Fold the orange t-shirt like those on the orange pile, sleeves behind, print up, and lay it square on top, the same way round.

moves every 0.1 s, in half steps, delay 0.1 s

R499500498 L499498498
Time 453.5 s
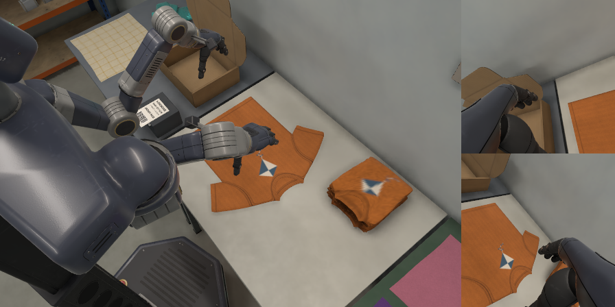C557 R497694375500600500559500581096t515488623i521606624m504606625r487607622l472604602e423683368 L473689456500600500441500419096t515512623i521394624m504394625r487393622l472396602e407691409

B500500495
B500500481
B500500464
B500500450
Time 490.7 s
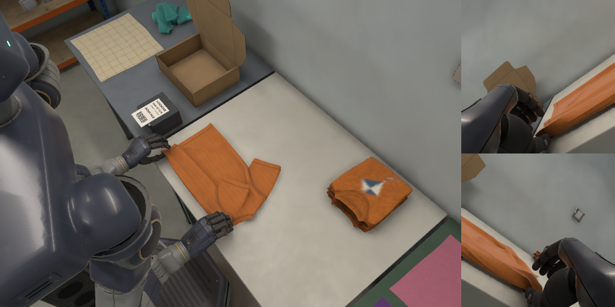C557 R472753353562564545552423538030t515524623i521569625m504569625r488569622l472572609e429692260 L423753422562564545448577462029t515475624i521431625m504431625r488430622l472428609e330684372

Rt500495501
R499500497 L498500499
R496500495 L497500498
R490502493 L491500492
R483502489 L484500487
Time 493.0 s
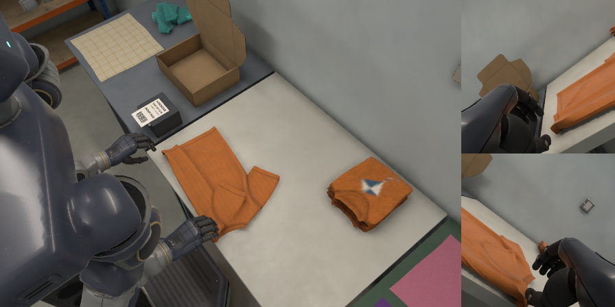C557 R462744346550579536564438546030t515524624i521569625m504569625r488569622l472572609e422679248 L413744414550579536436562454030t515476624i521431625m504431625r488430622l472428609e320666365

hold
hold
hold
R507492504497502505500t500492500i500508500m500508500r500508500l501507500 L508494503498500503500
R512484508494504508500 L514486507494502508500
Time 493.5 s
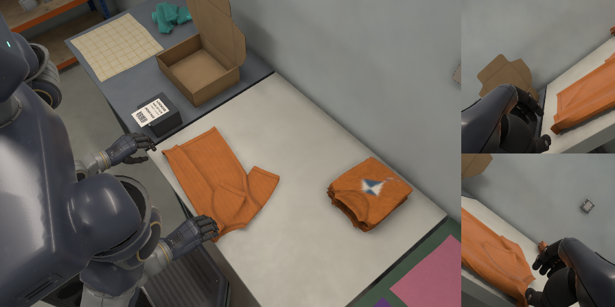C557 R462744346550579536564439546030t515524624i521569625m504569625r488570622l472572609e421679249 L413744414549579536436561454030t515476624i521431625m504431625r488430622l472428609e320666364

R515482510492504512500t500494500 L517480507492502512500
R516482513491504513500l500502500e460488510 L520478506490502512500
R517480514491506513500e452488519 L525478509490502512500
R519480515490506515500e448492528 L527480510490504515500
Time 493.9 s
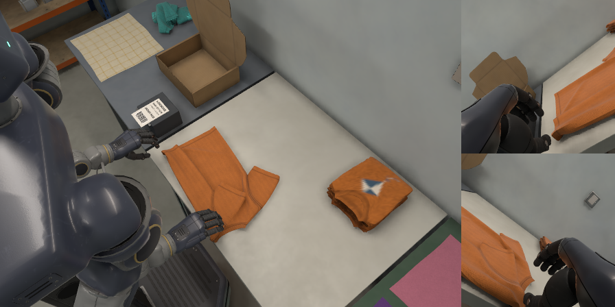C557 R465740348543585529571448547045t515517624i521577625m504577625r488577622l473579609e413676251 L417740416543585530430552451030t515476624i521431625m504431625r488430622l472428609e321665362

R522482517491506518500 L529482510489504517500
R524484518491508518500 L532484509488502518500
R527486520488508518500 L535486509488502518500
R529490521488508518500 L536492507488504518500
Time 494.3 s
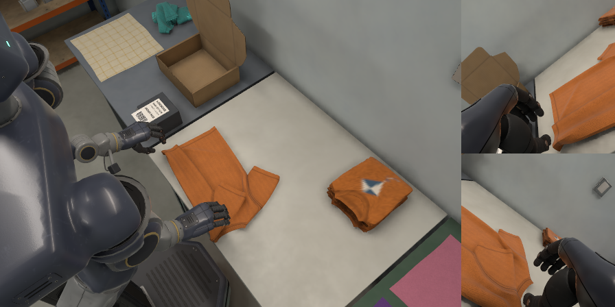C557 R470737351533592520580462546045t515517624i521577625m504577625r488577622l473579609e400677262 L423737418532592522423538449030t515476624i521431625m504431625r488430622l472428609e328671354

R529496521491506518500 L536498507488504518500
R526502522491506518500 L538502508488504518500
R525506521490508519500 L539504506489504517500e566560498
R525508521490508519500 L536508504489504517500e562556507
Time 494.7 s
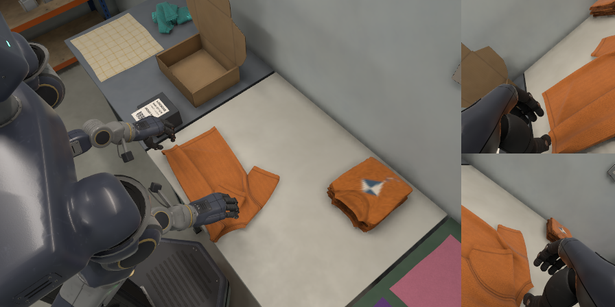C557 R475737356521597511587477544045t515517624i521577625m504577625r488577622l473579609e404688272 L431736419519597513417523448030t515476624i521431625m504431625r488430622l472428609e342684351

R525510521492506516500 L533510505490504515500
R523512520495504516500 L533512505490502515500
R521516516495506516500 L529514503491502513500
R519516515494506513500 L528514502492502512500
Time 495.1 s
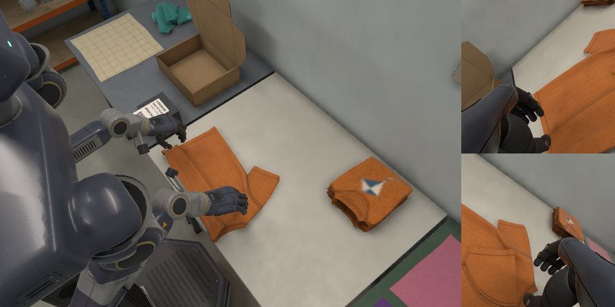C557 R480739360508600504591491541045t515517624i521577625m504577625r488577622l473579609e412697281 L438739420507600505415509449030t515476624i521431625m504431625r488430622l472428609e353694357

R518514512493504510500 L524514499493502510500
R515512510494504508500 L519512500494502508500
R508506506 L510508499
R502500501501500503500 L503502499
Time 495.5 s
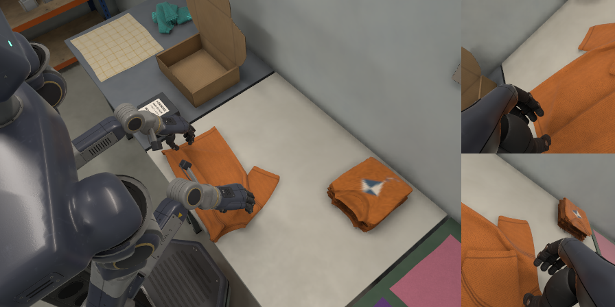C557 R484742363501600500593500538045t515517624i521577625m504577625r488577622l473579609e418701286 L443742420500600500413500450030t515476624i521431625m504431625r488430622l472428609e358699362

hold
hold
R498500499
hold
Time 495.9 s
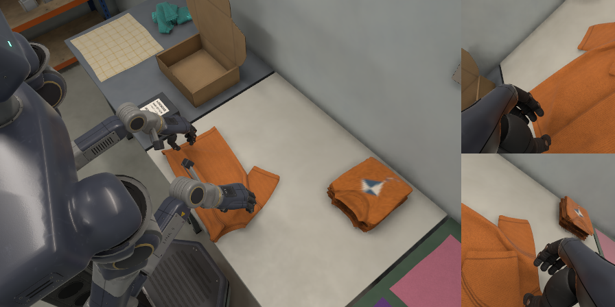C557 R484742363500600500593500538045t515517624i521577625m504577625r488577622l473579609e418701286 L443742420500600500413500450030t515476624i521431625m504431625r488430622l472428609e358699362

R498500499 L498498499
R497500498 L497498498
hold
hold
hold
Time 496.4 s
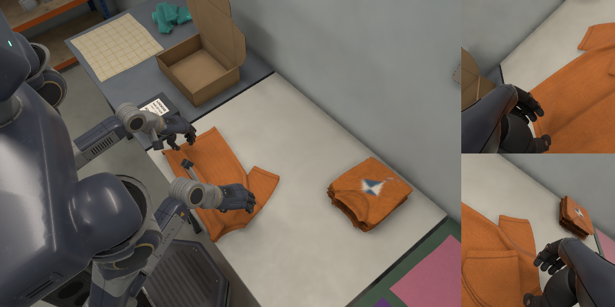C557 R483743363500600500593500538045t515517624i521577625m504577625r488577622l473579609e417701286 L443742420500600500413500450030t515476624i521431625m504431625r488430622l472428609e358699362

R498508499 L501508498
R498516499 L499518497
R499522497 L498524499
R499526497 L498526499
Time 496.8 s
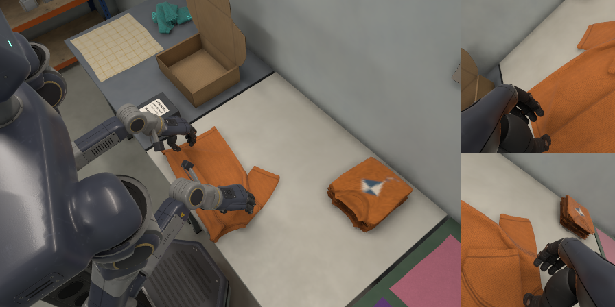C557 R483745363500600500593500538045t515517624i521577625m504577625r488577622l473579609e417701286 L443745419500600500413500450030t515476624i521431625m504431625r488430622l472428609e358699361

R499530497 L498530499
R499532497 L498532499
R499532497 L498530499
R499528497 L498528499
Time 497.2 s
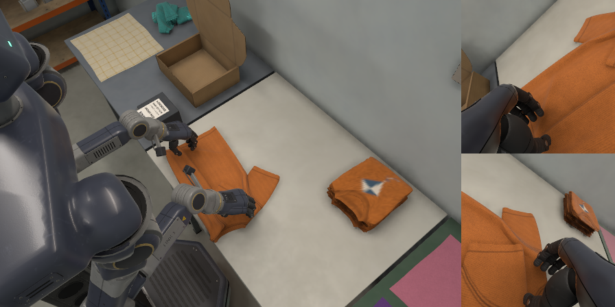C557 R483752362500600500593500538045t515517624i521577625m504577625r488577622l473579609e416700285 L443751419500600500413500450030t515476624i521431625m504431625r488430622l472428609e357698361

R498524499 L498524499
R498518499 L500520500
R500510500
Rt500498500i500502500m500502500r500502500l500502500 Lt500502500i500499500m500498500r500498500l500498500
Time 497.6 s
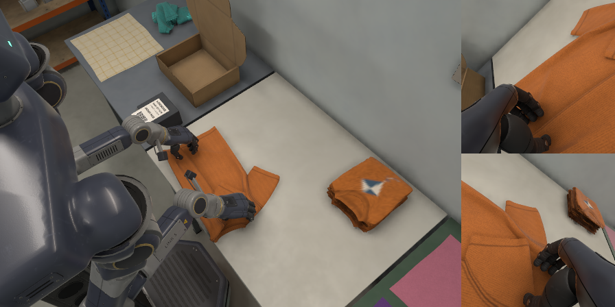C557 R483756362500600500593500538046t515517624i521577625m504577625r488577622l473579609e416700286 L443756420500600500413500450030t515476624i521431625m504431625r488430622l472428609e358699362

R497504498t500497500 L498504499
R495504497t500495500i500504500m500504500r500504500l500504500 L497504498t501504500i500497500m500497500r500497500l500497500
R493504496t501494501
R493504496498498499500t501492501i500503500m500504500r500504500l500503500 L495502497t501506500i500496500m500497500r500497500l500497500
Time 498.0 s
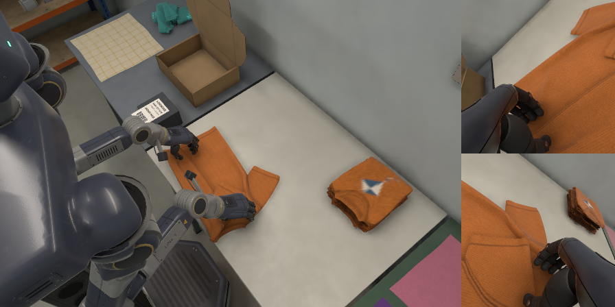C557 R483756362500600500593500538049t515516624i521580625m504580625r487580622l472583609e416700285 L442756420500600500413500450033t515477624i521429625m504429625r488428622l472426609e357698361

R493504496t501491500i500503500m500505500r500503500l500503500 L493502496t500507501
R492504495t500491500i500503500r500503500 Lt500508501i500497500m500496500r500497500l500497500
R492504495500498500500t500490500i500504500m500504500r500504500l500504500 L496502495t500507501
R493504496t500491500i500504500m500503500r500504500 L494504494t500508500i500497500m500497500r500497500l500497500
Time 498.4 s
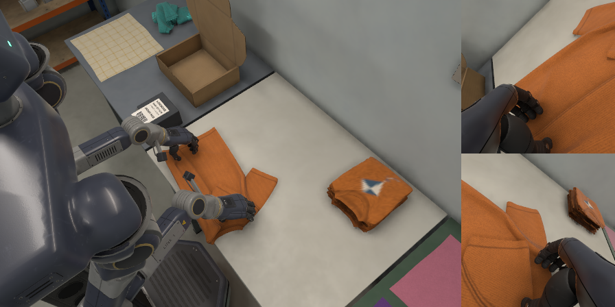C557 R482756361500600500592500539061t515508624i521583625m504584625r487584622l472586609e415700285 L442756419500600500413500450042t515482624i521425625m504425625r488425622l472423609e357698361

R492504497t500491499i500505500m500504500r500504500l500504499 L493504496m500498500
R491504496500498500500t500491499i500505500m500506500r500505500l500503499 Lt500507500i500497500m500497500r500497500l500497500
R491504496i500504500m500507500l500503499 L495504497
R493502496t500492499i500505500m501508500r500505500l500504498 L493502496t501506500i500497500m500497500r500496500l500497500
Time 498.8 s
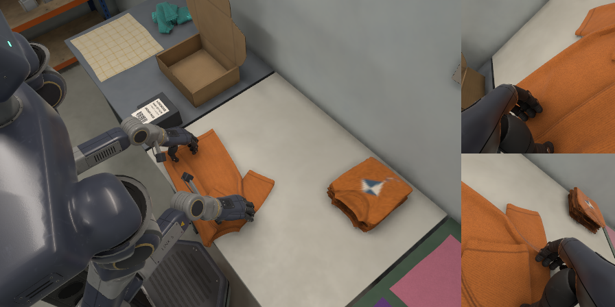C557 R481756361500600500592500540074t515500624i521589625m504589625r487590622l472591609e414699284 L441756419500600500413500450050t515487624i521422625m504422625r487422622l472419609e356698360

R493502496500498500500i500504500m501508500
R493502496t499494499i500506500m501509500r500504500l500504498 L495504497t501506500i500496500m500497500r500497500l500496500
R495502497500498500500t499496500i499505500 L495504497r500498500
R495502497t499495500i499506500m500508500r500504500l499507497 L495502497t500505500i500496500m500496500r500497500l500497500
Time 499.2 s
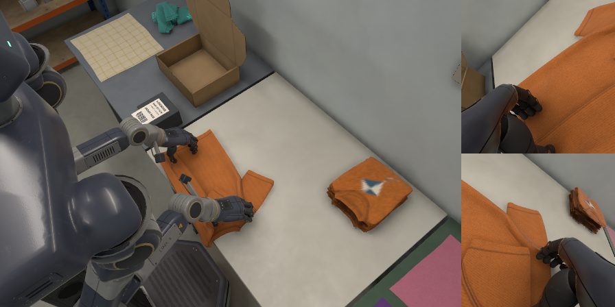C557 R480756360500600500591500541087t515494623i521595625m505596625r487595622l473592608e413698283 L440756418500600500413500450057t515491624i521419625m504419625r487418622l472415609e356697360

R493502496500498500500t500497500i499505499m499507500 L495502497i500498500
R493502496t500496500i500505500m499508500r500505500l499507497 L495502497t500505500i500497500m500496500r500497500l501497500
R495502497t500498500i500502500 L493502496
R495502497500498500500i501499500
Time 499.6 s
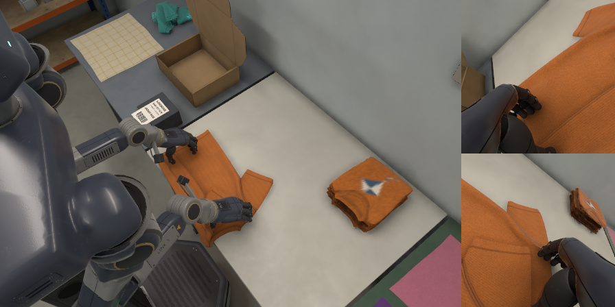C557 R478756359500600500591500542096t515490623i520603625m504603625r487600622l472598606e412697282 L439756418500600500413500450064t515495624i521415625m504415625r487415622l472412609e355697359

Rt501500500 Lt499501500
Rt501506502i500498501m500499501r500496499l500498501 Li500501500r500502500l500501500
Rt500513503i500496502m500495501 Lt500494500i500503500m500502500r500506500l500507500
Rt500518503i500492502m500494501l500497501 Lt500489500i500506500m500503500
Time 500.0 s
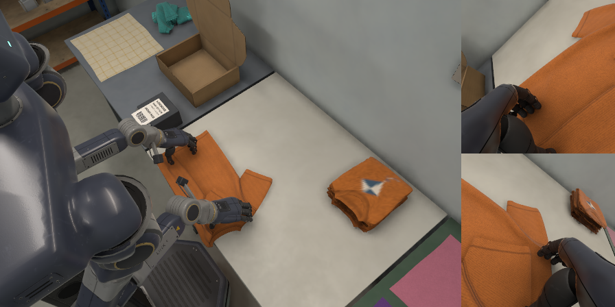C557 R478756359500600500591500542096t515492624i521600626m504605625r487598622l472599605e412697282 L439756418500600500413500450065t515495624i521415625m504414625r487415622l473412610e355696359

Rt500518502i500492501m500494500 Lt500487500i500506500m500504500
R500504500499500502500t501516502i500494501m500496500 Lt500490500i500505500m500504500r500503500l500503500
R503502499497500505500t501510501i500497500r500499500 L500502500499500502500t500495500i500503500m500504500r500505500l500504500
R504500501494500508500t501503500i500500499r500498500l500499501 Li500503500m500504500r500506500l500506500
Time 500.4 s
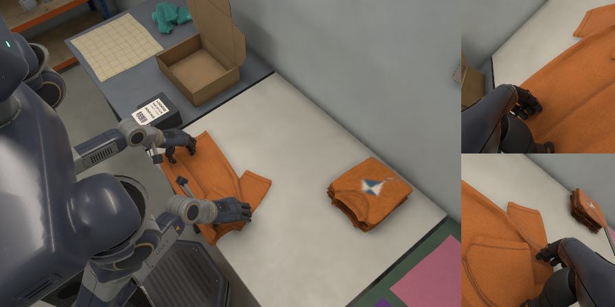C557 R478756359498600500591502542074t514507627i521593627m504598626r487597621l472597606e413698282 L439756417500600500413500450050t515485624i521422625m504419625r487421622l473419609e355697359

R504500501494500513500t500496499i500502499m500501500 L502502501499500502500m500504500r500505500l500505500
R502498501494500513500t500493499i500503499m500501500 L500502500498500503500i500502500r500504500l500504500
R502498501494500513500t500493499r500498500l501498501 L501502498r500503500l500503500
R502498501494500513500t500489498i500506499m500502500r500503501l500501499 L501500498499500502500i500502500m500502500r500503500
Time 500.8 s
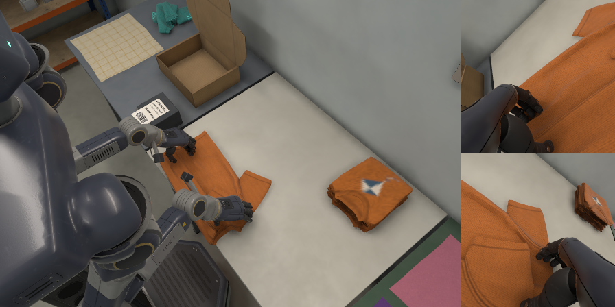C557 R478755359491599496590510542077t515504626i521594626m504598625r487595621l472596607e416700285 L439756418498600499413497450046t515484625i521424625m504423625r487427622l473426609e356697360

Rt500490498i500508499m500503500r500506500l500505498 Ll500502500
R502502501t500494499i500505499m500502500r500504500l500504498 L500502500
R507502504 L503502502t500499500i500501500m500501500r500501500l500502500
R513504509t500501500i500498500m500500501r500497500l499500500 L507500504m500501500r500501500
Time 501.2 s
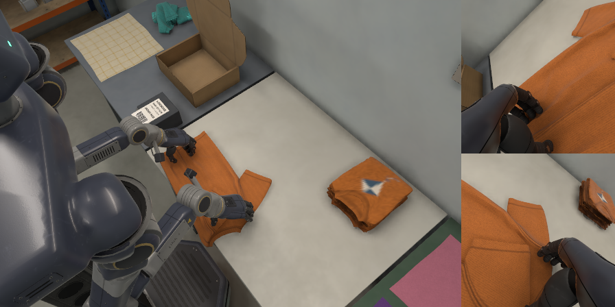C557 R479755360487599494590515542090t515495624i521600625m504598625r487599621l473597606e419702287 L439756418497600498413497450044t515484624i521425625m504424625r487430622l473428609e356698360

R518504512499502502500t500508501i500497501m500498500r500495500l500498501 L512500508i500501500m500501500
R520504513t500504500i500495500m500497500r500497500l499500500 L512502510500498500500t500498500m500501500r500501500
R521504516498502503500t500508501i500495501m500498500r500496500l500498501 L512502510r500501500l500501500
R524504518498502503500t500497499i500502499m500499500r500499500l500499500 L515500510m500501500
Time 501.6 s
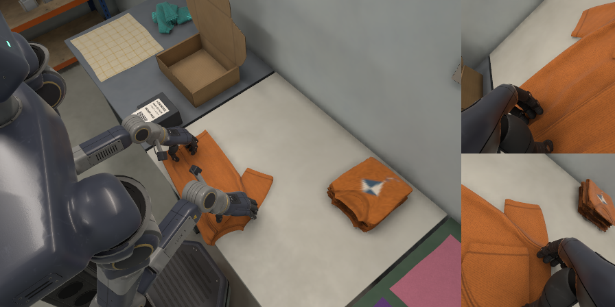C557 R483755362486599494590515540079t515500625i521594626m504594625r487595621l472595607e424704290 L442756419497600498414497449041t515483625i521427625m504426625r488431622l473429609e358699362

R527504518499504502500t500501500i500501500m500499500r500496500l500498501 L517500511500498500500r500501500
R527504518t500511500i500495500m500496500r500496500l500498501 L517500511i500501500r500501500l500501500
R527504518501502503500t500503499i500497499m500498500r500498500l500501500 L517502511500498500500t500498500
R527504518499502504500t500501499i500498499m500498500r500498500l500501500 L515502510m500501500r500501500
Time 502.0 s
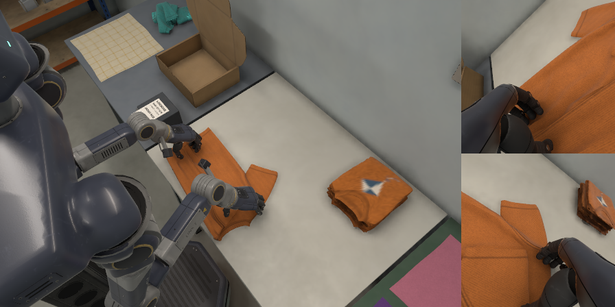C557 R489755367486599494591515538069t515506625i521590626m504590625r487591621l472591609e431707294 L445756422497600498414497449040t515482625i521428625m504427625r488432622l472430609e362701365

R525504517498502503500t500500499i500501500m500497501r500494500l500495501 L515500510l500501500
R523504515499502502500t500501500i500499500m500499500r500497500 L515500510500498500500r500501500
R521504516499504502500i500499500 L513500509
R520504513t500502500m500499500r500498500 L512500508i500501500m500501500r500501500l500501500
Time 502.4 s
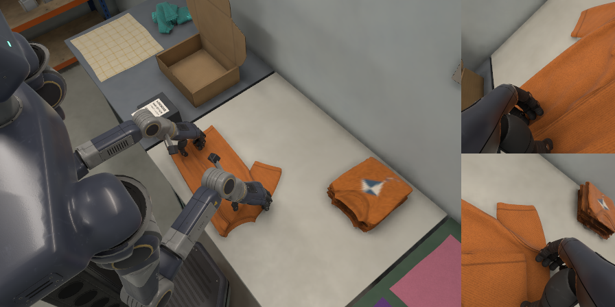C557 R495755370485599494592516537065t515506624i521586625m504586625r487587621l473587609e438708297 L448756424497600498415496447038t515481625i521429625m504428625r488433622l472431609e364703368

R518504512t500507500i500499500m500498500r500494500l500497500 L510502507
R513504509t500502500i501500500m500499500r500499500l500501500 L507500504
R505504503i500501500l500502500 Lt500498499
Rm500502501
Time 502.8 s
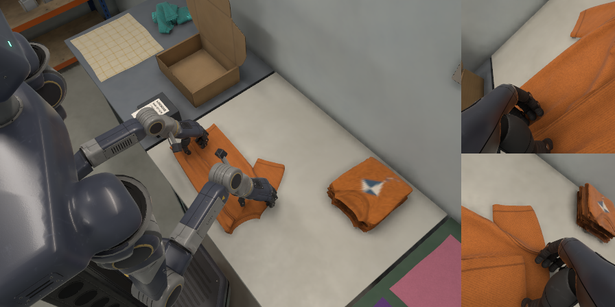C557 R498755373485599494592517536059t515510624i521583625m504584625r487584621l472586610e442708299 L450756425497600498415496447037t515481625i521430625m504429625r488434622l472432609e365704370

Ri500503500l500501500 Lt500498500
Ri500504500
R498504499499502502500t500498500i501505500m500504501r500502500l500501500
R496504499500504500500i501506500l500501500 L495502497t499500500i500499500m500499500r500499500l500499500
R491504499502506497500m500505501 L490504493t500501500i500497500m500498500r500495500l500495500
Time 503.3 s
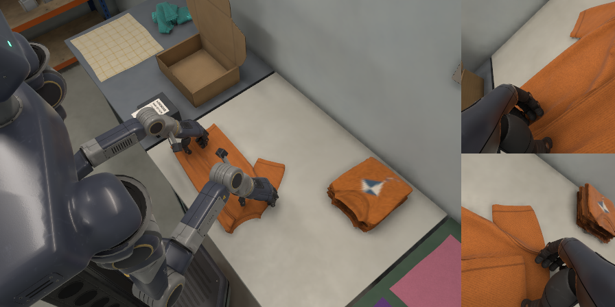C557 R498755373485599494592516535062t515508624i521585625m504584625r487586621l472589609e442708299 L450756425497600498415497447035t515479624i521430625m504429625r488434622l472432609e365704369

R488506500502508494500i500505500 L490504493t500506500i500493500m500493500r500488500l500488500
R491508499502508494500m500504500 L492502495t500502500i500497500m500497500r500492500l500492500
R494508501502508494500 L493502496t500509500i500491500m500492500r500490500l500491500
R494508501502510494500i499501500 L495504497t500505500i500495500m500496501r500497500l500498500
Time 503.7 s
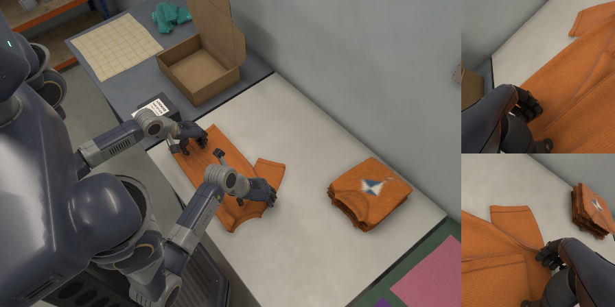C557 R497755373490599497595511530067t515507624i522589625m504588625r487587621l472589609e439708297 L449756424497600498415497447043t515482624i521424625m504424625r488424622l472422610e364703368

R494508501501510496500m500502501 L495502497t500511500i500490500m500491501r500493500l500494500
R494508501501510496500i499500501 L495502497t499506500i500494500m500495501r500498500l500498499
R496508502502510494500m500501501 L495504497t499510500i500490500m500490500r500494500l501496500
R494508501502508494500t500498500i500502500m500503501r500502500l500502499 L495504497r500497500l500496500
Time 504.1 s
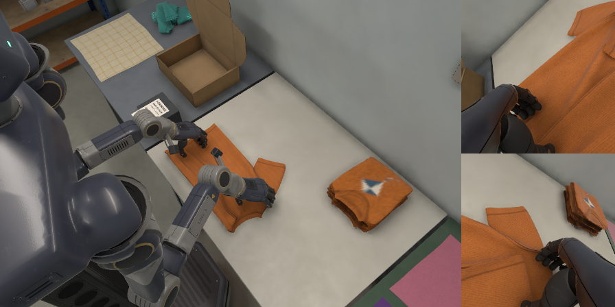C557 R497756374495600499597505522067t515507624i521588626m504588625r487587621l472589609e439708297 L448756424498600498415497447060t515491624i521415625m504417625r488418622l472417609e363703367

R494508498 L495502497500498500500t500507500i499493500m501491500r500495500l500495500
R495508497499500502500t500496500i500504499m501505500r500504500l500504499 L495502497t500506499i499494500m501493500r500496500l501498500
R493506496499496502500t500495500i500504499m501505500l500505498 L496502495l501498499
R492506494t501495500i500504500m501505500 Lt500497500i500501500m500499500r500502500l500502500
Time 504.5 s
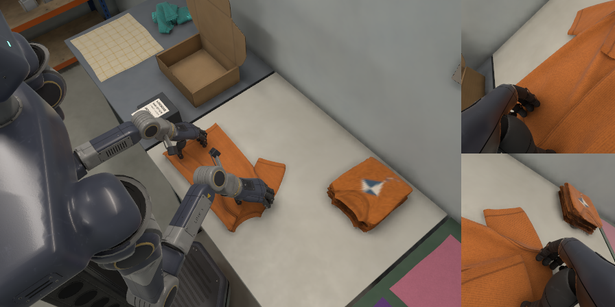C557 R496756374498600500598502520071t515505624i521590625m504590625r487590621l473589609e438708296 L447756423498600498415497447076t515499624i520407625m505408625r487412622l473411609e362702366

R493506496499496502500t501493500i500506500m500507501r500503500l499505498 L497502498t500487501i500508501m499504501
R493506496499494502500t500493500l499505498 L497502498500498500500t501482500i500510500m499506500
R492506495501494503500t500491499i500505499m500508500r500504500l499507497 L495502497t501489500i500507500m500505500r500500499l499496499
R492506495501496503500t500492499i500504500m500509500r500504500l499507497 L495504497t500501500i501500500m500501500r500497500l499492498
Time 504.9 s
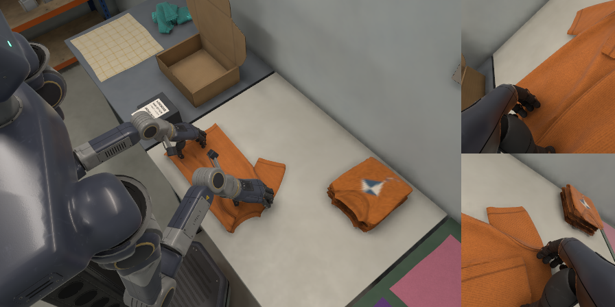C557 R495756373499600499597501524083t515498625i521596625m504595625r487594621l473591608e436708295 L447756423498600499416498446059t515486624i520414626m504411625r488415622l473417611e362702365

R493506496499496502500t500493499i500502500m500509500r500504500l499507497 L497504498t500513500i501493500m500495500r500492500l499490497
R495506497499494502500t500494499m500508500r500504500l499506497 L496504495t500508500i500499500m500502500r500499500l500497499
R495506497499494502500t500495499i500501500m500507500r500504500l500506497 L496504495500498500500t500514500i500492500m500494501r500494500l500494498
R494506494499496502500t500496499i500502500m500507500r500504500l500506497 Lt500508500i500497500m500498501r500499500l500499499
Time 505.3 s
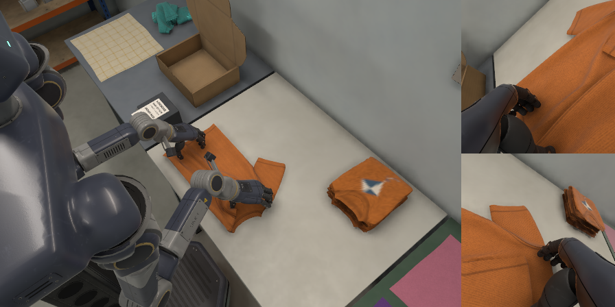C557 R494756373499600500596501528096t515490623i521599625m504602625r487599622l473596607e434707294 L446756422499600499416498446068t515494624i521411626m504411625r487410622l472409609e361701365

R494506494501496503500t500497499i500503500m499507500r500504500 L495502497t500513499i500491499m500491500r500493500l500494498
R494506494501496503500i500503500r500503500l499505498 L495504497499498502500i500493499m500492500r500496500
R494506494499496502500t500498499i500503499m499505500r500503500l499504498 L497504498t500509499m500491500r500495500
R494506494499494502500i500502499 L498504496i500499500m500493500l500498499
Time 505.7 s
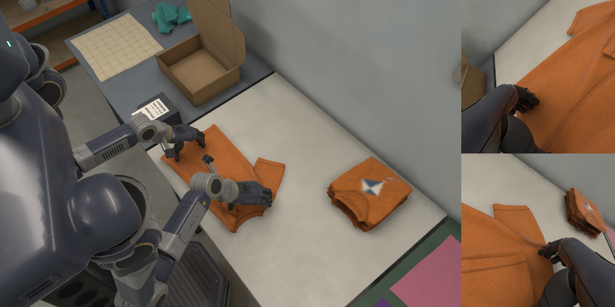C557 R493756372499600500595501531096t515487622i521604625m504608625r487603622l472601604e432707293 L445756422499600499417498444089t515507624i521402625m504403625r487404622l472403606e361701364

Rt499500499i500501500m499502500 L498504496
Ri500500501m499500500 Lt500496501i500503501m500499500r500504500l500502501
R498504499t499503500m500499500 Lt500487502i500507501m500504500r500505500l500504502
Rt500504501m500498500 Lt500479503i500510501m500507500
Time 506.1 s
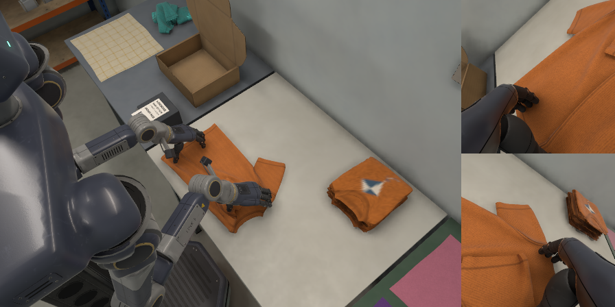C557 R493757371500600500594500533096t515487622i521606624m504610625r487605622l472603603e431707293 L445756421499600499417498444092t515508624i521402625m504400625r487404622l472403606e360700364

Rt501506502m500497501 Lt501476502i500512501m500508500
R498500499t501504502i500501500r500502500l500501499 L498500499t501482501i500508501
R498490499t501503501i500502499 L498490499t501497501i500498501m500498501r500496500l500497499
R498478499t500501500m500497501 L500480500t500516498i500486499m500490500r500491500l500492496
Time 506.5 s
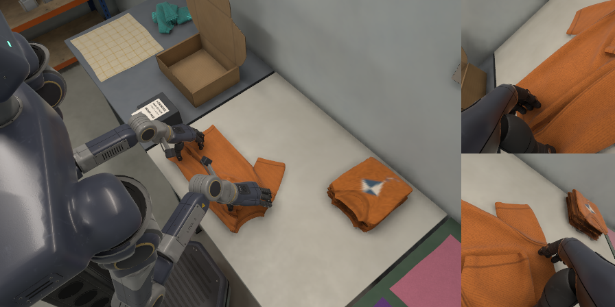C557 R493756371499600500595501533096t516491623i521605625m504608625r487606622l472603603e431707293 L445756421498600498417497444061t515487627i521414627m504408625r487407622l472406607e360701364

R500468500500498500500t500498500 L500472500501502498500t500525496i500482497m500487500r500491500l500492496
R498466499500494500500t499496500 L500468500501508498500i500487497r500492500l500492496
R495466497500486500500t499496500 L503464499501514498500r500494500
R493466496500478500500 L506464502501520498500
